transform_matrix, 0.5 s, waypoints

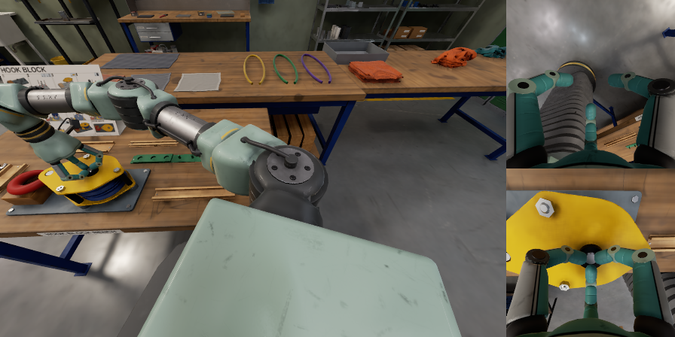R 642 -245 934, -2 -6 -100, -98 18 1, 14, tips 0 -15 130, 13 7 131, -12 8 130. L 413 411 1055, 0 -1 -100, 100 9 0, 57, tips 0 36 138, 32 -18 138, -32 -18 138. Base. Head -73 50. Camera 44 -71 1353, 19 -62 -77, -96 -29 0
right matrix: -0.184 -0.983 -0.020 0.642 -0.981 0.185 -0.057 -0.245 0.059 0.009 -0.998 0.934; gripper: 0.014; thumb: 0.000 -0.015 0.130; index: 0.013 0.007 0.131; middle: -0.012 0.008 0.130
left matrix: -0.093 0.996 0.001 0.413 0.996 0.093 -0.006 0.411 -0.006 0.000 -1.000 1.055; gripper: 0.057; thumb: 0.000 0.036 0.138; index: 0.032 -0.018 0.138; middle: -0.032 -0.018 0.138
base: 0.000 0.000 0.000
head: -1.274 0.874

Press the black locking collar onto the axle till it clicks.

right matrix: -0.182 -0.983 -0.036 0.641 -0.981 0.184 -0.061 -0.245 0.066 0.024 -0.998 0.925; gripper: 0.009; thumb: 0.000 -0.013 0.131; index: 0.010 0.006 0.130; middle: -0.010 0.006 0.131
left matrix: -0.093 0.996 -0.001 0.415 0.996 0.093 -0.004 0.410 -0.004 -0.002 -1.000 1.055
head: -1.273 0.874
